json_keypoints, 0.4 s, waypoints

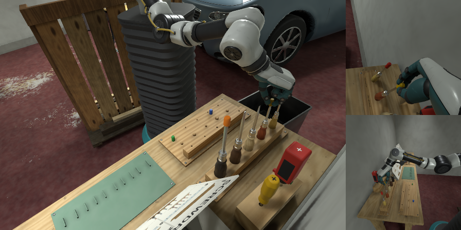R 639 -399 205, 7 3 -100, 90 42 8, 2, tips 15 37 124, 24 55 125, 6 53 125, -10 43 56, -22 42 51. Base. Camera 654 -923 598, -43 60 -68, 85 51 -9
{"arm": {"points": [630.2, -402.8, 324.5, 628.8, -404.0, 204.0, 648.2, -394.8, 205.6], "thumb": [15.0, 37.5, 124.1], "index": [23.8, 54.6, 125.2], "middle": [6.2, 53.5, 124.9], "ring": [-10.1, 43.2, 56.0], "little": [-22.0, 42.1, 51.2]}, "base": [0.0, 0.0, 0.000]}

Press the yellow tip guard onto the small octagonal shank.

{"arm": {"points": [629.0, -402.8, 311.6, 627.0, -403.5, 191.2, 645.1, -395.0, 192.5], "thumb": [17.0, 55.4, 117.1], "index": [20.7, 43.2, 120.2], "middle": [5.2, 45.4, 120.9], "ring": [-10.2, 43.4, 55.8], "little": [-21.7, 42.1, 51.3]}, "base": [0.0, 0.1, 0.000]}
